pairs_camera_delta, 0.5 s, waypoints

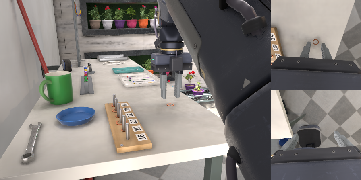R 390 -108 524, 3 96 28, 97 -9 21, 110. L 106 11 645, 2 96 28, 97 -8 21, 32. Camera 1030, -2 -96 -28

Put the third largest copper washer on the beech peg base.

R: position x=+0 y=+0 z=+0 | L: position x=+0 y=+24 z=+6 rotation rx=+0.1 ry=+0.0 rz=-0.1
